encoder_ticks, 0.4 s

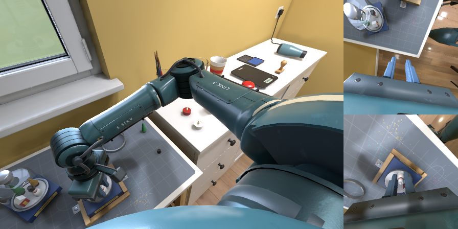R joints 80 17 -100 107 -103 81 -139, 359 -3 58, 0 0 -100, -78 63 0, 18. L joints 126 64 -124 129 -79 80 -29, 346 256 197, 0 0 -100, -100 -3 0, 26. Torso joints 358. Base. Camera 95 -50 530, 57 -44 -69, -61 -79 0
2960,2240,915,3261,878,2967,461,18,3483,2777,639,3516,1152,2961,1723,26,358,0,0,2048

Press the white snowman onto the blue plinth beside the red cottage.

2957,2239,912,3259,874,2963,461,33,3483,2777,638,3516,1152,2960,1723,26,358,0,0,2048
